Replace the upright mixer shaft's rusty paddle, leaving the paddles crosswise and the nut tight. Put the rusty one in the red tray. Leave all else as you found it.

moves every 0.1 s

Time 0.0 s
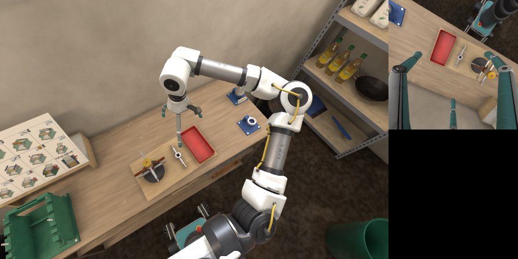C562 R489666346500600500413500451175t500404700i583548700m417548700e576607335

R499499498
R492501493500498500500t500506500i495497500m505497500
R481504485500495500500t500512500i490494500m510494500
R467508475500493500500t500512500i490494500m510494500
R455512467500491500500t500511500i491495500m509495500
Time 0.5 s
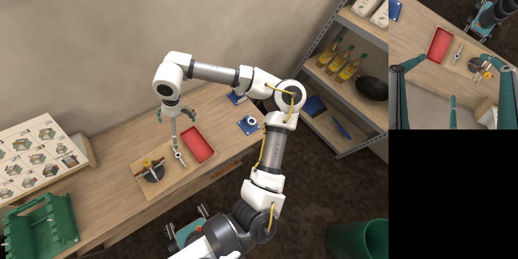C562 R482668341500600500415500447153t500417700i572541700m428541700e571606336

R448516461500491500500t500511500i490495500m510495500
R445518459500490500500t500511500i491495500m509495500e450493504
R445521458500491500500t500511500i491495500m509495500e448496503
R446523459500491501500t500511500i491494500m509494500
R448528461500491501500t500511500i491494500m509494500
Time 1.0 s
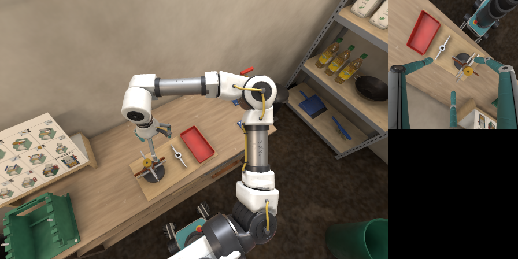C562 R460677325500600500423500436117t500436700i557533700m443533700e549603337

R452533463500490501500t500511500i490494500m510494500
R461535470500490501500t500511500i490495500m510495500
R473534478500491501500t500511500i490495500m510495500
R485526488500493501500t500512500i490494500m510494500
R494515494t500512500i490494500m510494500
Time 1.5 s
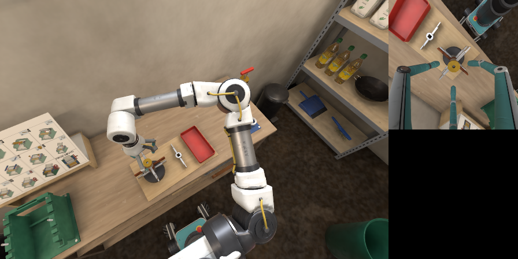C562 R447690315500600500432500427080t500455700i541524700m459524700e533608338

R498506497500498500500t500512500i490494500m510494500
Rt500505500i490494500m510494500
Rt500505500i495497500m505497500
hold
Rt500509498i493496498m507496498
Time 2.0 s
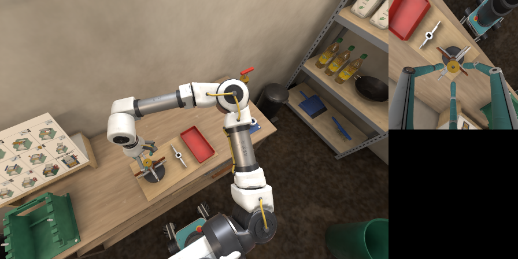C562 R447691315500600500433500426058t500465700i531518700m469518700e532609338

Rt500500499i499499500m501499500
R499498498t500498500
hold
hold
R500498498
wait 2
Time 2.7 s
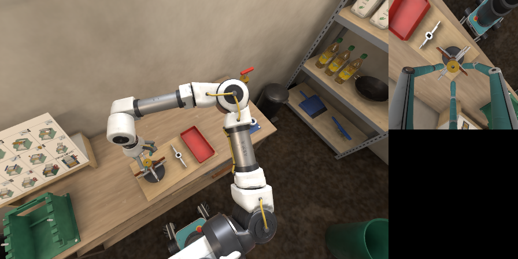C562 R447691315500600500433500426055t500466699i530517700m470517700e532608338

hold
R500509499500498500500
R501518500500496500500
R501525500500496500500
R501524499
R500520498
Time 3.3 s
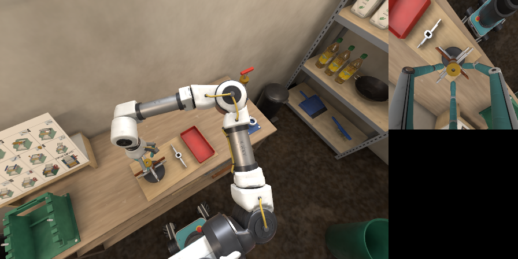C562 R447697315500600500436500424055t500466699i530517700m470517700e531612340

R500515498t500502501i497499500m503499500
R500510498t500508500i492496500m508496500
R500505499t500512500i489494500m511494500
Rt500513500i489494500m511494500
Rt500503500i498499500m501499500
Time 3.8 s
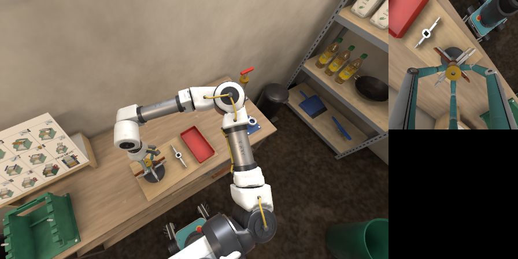C562 R447702315500600500436500423037t500475700i522513701m479512700e531614340

Rt500509496i486492495m513492495
Rt500520492i473484488m526485489
hold
Rt500518494i476485490m523487491
R499499499500497500500
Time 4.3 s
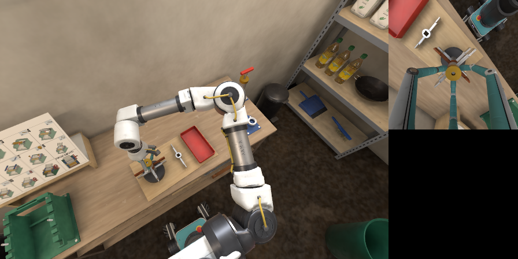C562 R447702315500600500436500423034t500476698i521512699m480512699e531614340

R499499499500493500500
R499499499500487500500t500518495
R499499499501482500500
R499499499501475500500t500519494i474484489m525486490e501504502
R499499499500468500500t500522493i471482487m528484488
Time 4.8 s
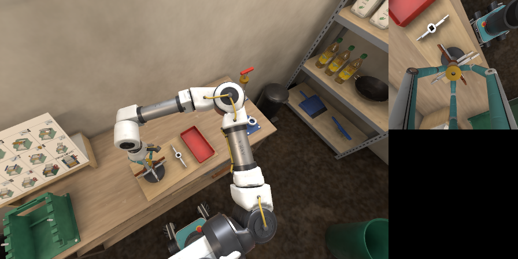C562 R447702315500600500456500410034t500476698i521512699m480512699e531615341

R499498499500457500500t500524492i467480485m531482486
R499498499500446500500t500526491i466479484m533482485
R499498499501437500500t500518495i475484490m524487491
R499498499500433500500t500520494i473483488m526485489e501513505
R499497499500431500500t500518495i475484490m524486491
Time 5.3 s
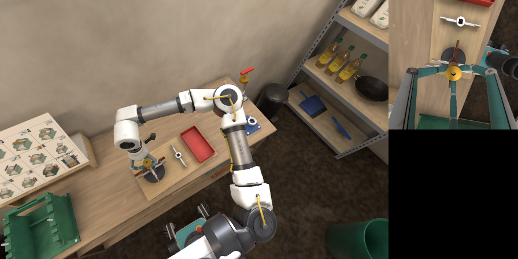C562 R447702315500600500536500407034t500477698i521513699m480512699e531620343

R500497499500430500500t500520494i472482488m526485489
R499497499500430501500t500522493i469480486m530483487
R499497499500430501500t500525492i466478484m534481485
R499496499500430501500e501510503
R499496499501430500500
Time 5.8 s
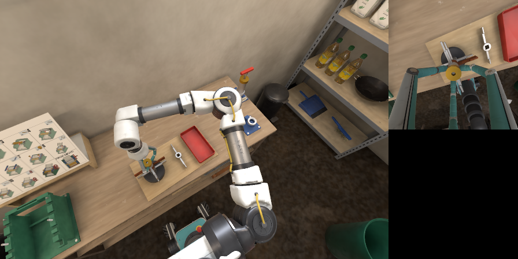C562 R447702315500600499596500471034t500477698i520513699m480512699e531626345

R499496499501430501500
R499497499500431501500
R499497499500431501500
R499496499500430500500
R499496499500430500500i468477485m535483485e500509502
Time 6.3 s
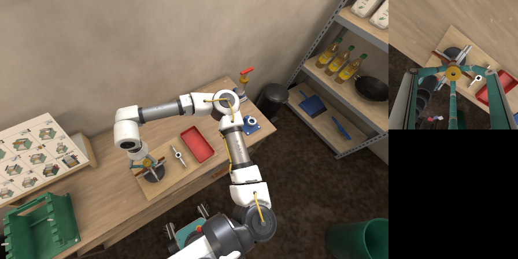C562 R447702315500600500569500573034t500477698i520513699m480511699e530631346

R499496499500430500500e501508502
R499497499500430501500e502507502
R499497499500430501500
R498497499500430500500
R498496498500430500500
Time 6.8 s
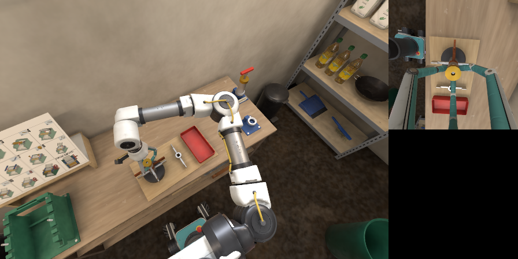C562 R447702315500600500475500597034t500476698i520512699m480511699e530634346

R498496498500430500500
R499497498500430501500e501507501
R499497498500430501500
R499496498500430500500
R499497498500442500500
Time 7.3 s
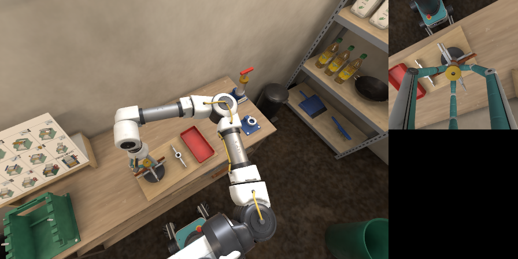C562 R447702315500600500408500540034t500476698i521512699m480512699e529637347

R499497498500464500500
hold
hold
hold
hold
R499498498t500519494i474484490m526487490
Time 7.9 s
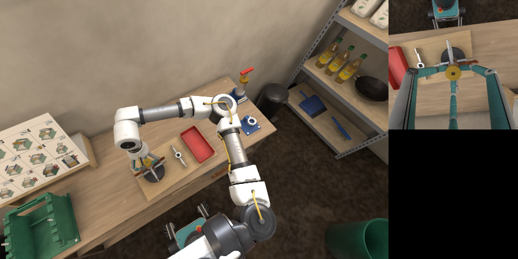C562 R447702315500600500400500509034t500476698i521512699m480512699e529639347

R499499498500504500500t500507498i491494497m509495497
R499499498500523500500t500499500i501500500m499500500
R499499498500544500500t500499500i501501500m499501500e502496500
R499499498500560499500t500499500i501501500m499501500
R500499499500566499500t500499500i502502500m499500500
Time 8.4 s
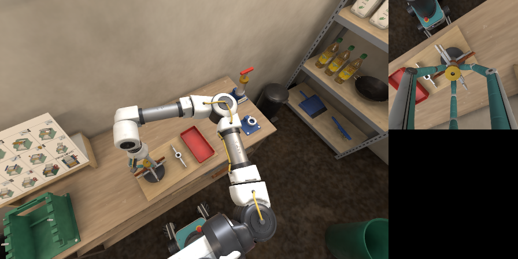C562 R447702315500600500417500556040t500473699i523512699m478514700e529637347

R500499499500568500500t500495500i505503500m494502500
R500499499500569500500t500494500i505503500m493503500e503491499
R500499499500569500500m495502500
R500499499500569500500t500499501i501501500
R500499499500569500500
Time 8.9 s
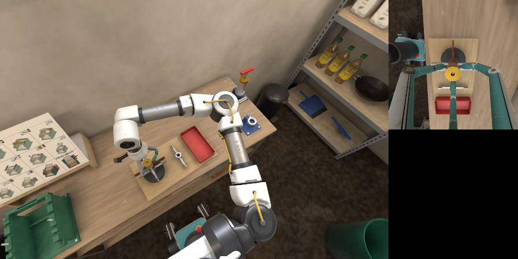C562 R447702315500600500501500600052t500467699i528516699m471516700e530634346

R500499499500569500500
R500499498500569500500
R499499498500569500500e502489498
R499499499500569500500
R499499499501569499500
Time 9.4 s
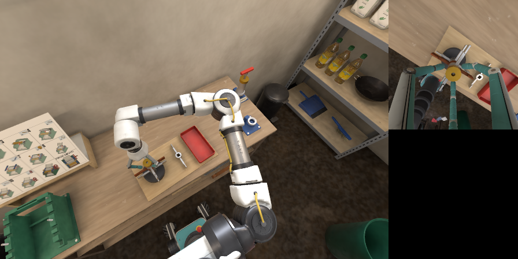C562 R447702315500600500585501553052t500467700i528516699m471516700e531630346

R500499499500569499500
R500499499500569500500
R500499499500569500500
R500499498500569500500e501488497
R499499498500569500500
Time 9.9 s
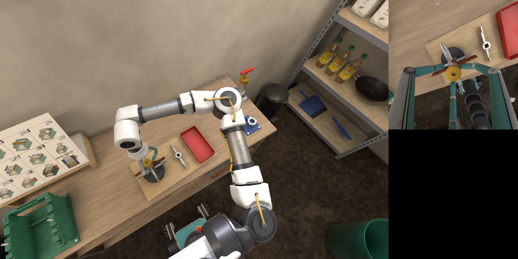C562 R447702315500600499590500457052t500467700i528516699m471516700e531625344

R499499498501569500500
R500499498500569500500
R500499499500569500500
R500499499500569500500
R500499499500569499500e500486495
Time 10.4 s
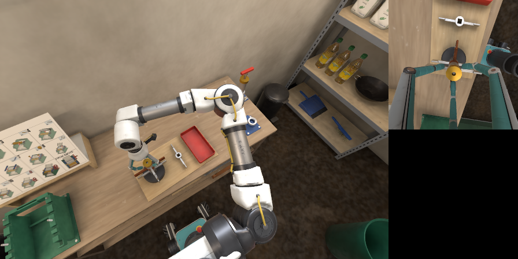C562 R447702315499600500513500401052t500467700i528516699m471516700e531620343

R500499498500569499500
R499499499500566500500t500504500i497499500m503499500
R499499499500549500500t500509500i493496500m508496500
R500499499500528500500t500513500i490494500m511494500
R500499499500512500500t500513500i490494500m511494500
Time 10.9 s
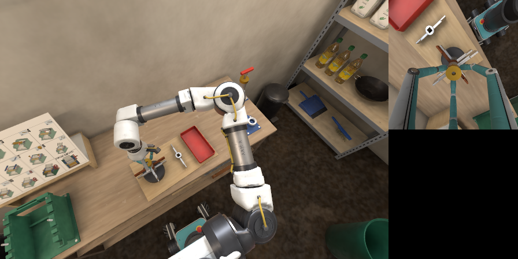C562 R447702315500600500444500417037t500475701i523513700m479513700e531615341

Rt500504498i494497498m503498498
Rt500510495i485492494m511492495
Rt500518493i476487490m521487491
Rt500514495i480490493m516490494
Rt500514496i481490494
R499498498500488500500
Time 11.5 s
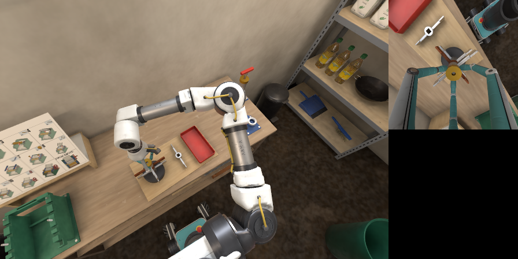C562 R447702315500600500442500418035t500476699i522512699m480512699e531615341

R499498498500467500500
R499497498500447500500
R499497498500436500500t500516495i480488492m520490493e501512505
R499497498500432500500t500518495i477486491m522488492
R499497498501431500500t500520494i474484490m525487491
